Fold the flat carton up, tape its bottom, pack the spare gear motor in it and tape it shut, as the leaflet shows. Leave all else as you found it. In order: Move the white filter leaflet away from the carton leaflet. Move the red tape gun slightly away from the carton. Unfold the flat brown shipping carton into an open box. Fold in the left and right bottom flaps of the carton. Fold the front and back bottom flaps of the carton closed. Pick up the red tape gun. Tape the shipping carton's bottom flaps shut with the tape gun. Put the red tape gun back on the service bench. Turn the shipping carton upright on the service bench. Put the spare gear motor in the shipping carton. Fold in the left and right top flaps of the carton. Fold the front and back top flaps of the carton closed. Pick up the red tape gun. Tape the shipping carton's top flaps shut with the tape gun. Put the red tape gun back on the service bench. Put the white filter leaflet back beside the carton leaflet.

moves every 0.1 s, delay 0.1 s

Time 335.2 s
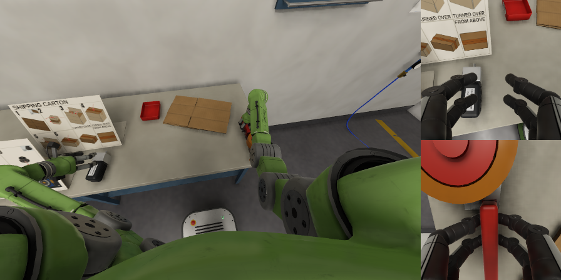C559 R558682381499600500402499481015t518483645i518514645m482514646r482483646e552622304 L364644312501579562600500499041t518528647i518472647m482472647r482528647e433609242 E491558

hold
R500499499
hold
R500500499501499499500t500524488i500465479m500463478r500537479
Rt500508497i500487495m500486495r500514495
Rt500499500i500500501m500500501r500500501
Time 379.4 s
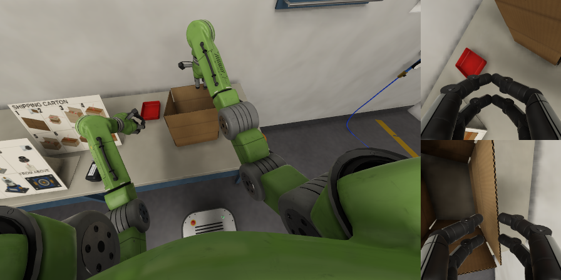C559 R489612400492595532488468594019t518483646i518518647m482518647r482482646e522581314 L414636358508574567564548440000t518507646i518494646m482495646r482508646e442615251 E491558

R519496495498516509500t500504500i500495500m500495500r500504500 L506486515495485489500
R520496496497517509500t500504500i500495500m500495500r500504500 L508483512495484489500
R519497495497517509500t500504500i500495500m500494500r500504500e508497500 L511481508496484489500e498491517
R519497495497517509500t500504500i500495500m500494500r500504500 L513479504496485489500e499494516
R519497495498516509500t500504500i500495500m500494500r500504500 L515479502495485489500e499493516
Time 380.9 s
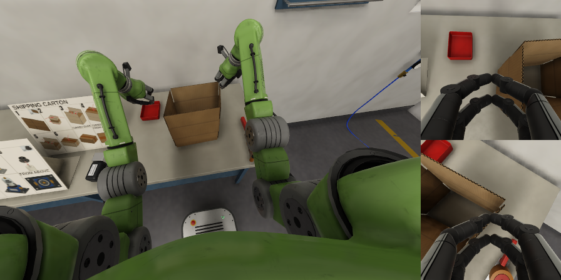C559 R517607394476590535575495566000t518493647i518505647m482505647r482493647e541584303 L432608368507586550599487508000t518507646i518494646m482495646r482508646e441598274 E491558

R518496495498516509500i500494498r500505498e509503494
R517497495498516509500
R518497495498516508500t500504498i500494497 L500499498
R515497495498514507500i500495497m500495498
R512498496498510505500r500504498
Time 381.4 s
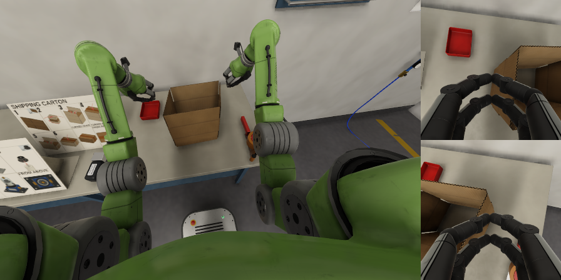C559 R527605393472587540592512538000t518493647i518505647m482505647r482493647e547585298 L433605368508587549598484514000t518507646i518494646m482495646r482508646e441596276 E491558

R507498497499506503500
Rt500503499
R500500499500501501500 Lt500497499
hold
Rt500503498i500495498
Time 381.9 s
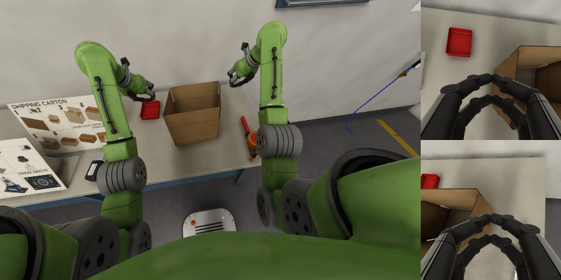C559 R529605392472587541594516531000t518493647i518506647m482505647r482492646e547585297 L433605368508587549598484514000t518507646i518494646m482495646r482508646e441597277 E491558

hold
R500499498 B500499501
R500499497 B501497502
R500499496500501500500r500504498 L499500499500501500500 B501495504
R501499495i500496498 B501493505
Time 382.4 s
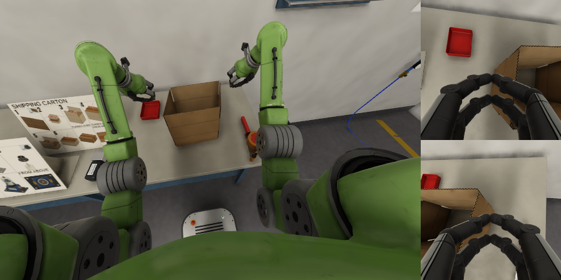C559 R529605392472587541594516531000t518493646i518506647m482505647r482492646e548585297 L434605368508587549598484513000t518507646i518494646m482495646r482508646e442597277 E491558

R501500495500502500500t500502499m500496498 L500499499500501500500 B502492507
R501499494 L499499499500501500500 B502490508
R500500493500502500500 L498499499500502500500 B502489509
R499500492500502500500 L498500499500502500500 B503487509
R500499491500502500500m500496498 L499499498500502500500 B503486510
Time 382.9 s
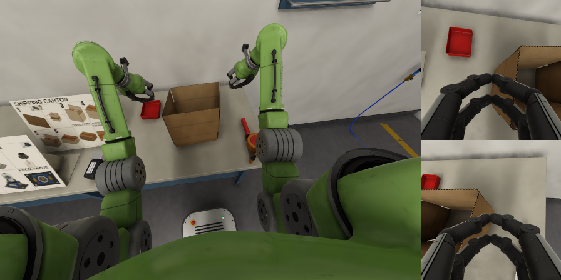C559 R529605389473587542595516527000t518493646i518506646m482505646r482492646e547585294 L432605368509587549598484511000t518507646i518494646m482495646r482508646e440596277 E491558

R500499492500502500500 L498499499500503500500 B503485511
R500501491499502500500r500503498 L498499500500503500500 B503485513
R499499490500502500500 L498499499500502500500 B504484513
R498499490500503500500 L497500499500502500500 B504483513
R499499490500503500500 L497499499501503500500 B504483513
